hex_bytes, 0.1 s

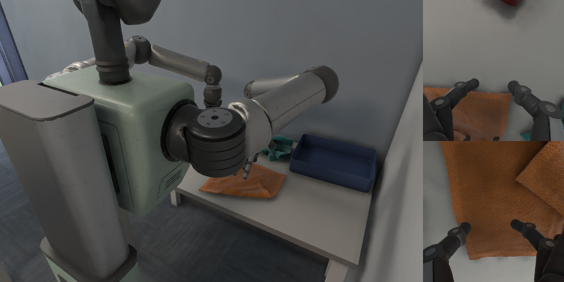R 148 668 919, -1 100 -1, -52 -1 -85, 60, tips 0 -44 145, 23 103 129, 0 34 147, -23 97 134. L -4 644 1037, -2 100 -2, 52 2 85, 43, tips 0 31 145, 23 -103 129, 0 -30 147, -23 -103 129. Base. Camera 726, -1 52 85, 100 1 0

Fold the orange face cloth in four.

8E17928008008008009AD80081F8008008008008007EB80180080080072984283780D7F77FFA71800800800800800800800800800800800800800800800
